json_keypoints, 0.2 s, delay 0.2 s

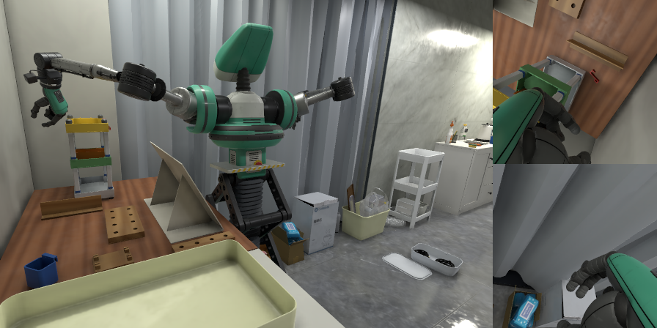R 303 -524 296, 1 0 -100, 91 -41 1, 36, tips 15 21 124, 24 73 126, 6 73 126, -10 40 66, -21 39 60. L 196 740 363, 52 61 -59, 7 66 75, 13, tips 15 -27 124, 15 -67 126, 6 -43 74, -10 -40 66, -22 -39 60. Base. Camera -1011 601 479, 83 -50 -25, -51 -86 4
{"right": {"points": [301.7, -523.6, 416.2, 277.4, -512.6, 295.9, 328.6, -535.6, 296.5], "thumb": [15.1, 21.5, 124.3], "index": [23.6, 72.6, 125.8], "middle": [5.9, 72.6, 125.7], "ring": [-9.5, 40.4, 65.5], "little": [-21.3, 39.0, 59.7]}, "left": {"points": [133.2, 666.2, 434.4, 196.8, 750.7, 375.2, 194.5, 728.9, 350.7], "thumb": [14.9, -27.1, 124.0], "index": [15.3, -66.8, 125.8], "middle": [6.4, -43.2, 73.7], "ring": [-10.0, -40.0, 65.8], "little": [-21.6, -38.8, 59.7]}, "base": [0.0, 0.0, 0.000]}

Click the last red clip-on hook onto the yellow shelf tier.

{"right": {"points": [302.0, -523.4, 416.1, 277.7, -512.5, 295.8, 328.7, -535.5, 296.4], "thumb": [15.0, 21.7, 124.3], "index": [24.2, 73.0, 125.7], "ring": [-9.6, 40.3, 65.5], "little": [-21.2, 39.1, 59.8]}, "left": {"points": [126.4, 686.2, 394.4, 170.3, 773.2, 322.5, 175.5, 747.8, 302.3], "thumb": [14.9, -26.8, 123.8], "index": [15.2, -66.7, 125.7], "middle": [6.3, -43.3, 74.0], "ring": [-10.0, -40.1, 65.3], "little": [-21.1, -38.9, 59.1]}, "base": [-0.1, -0.1, 0.000]}
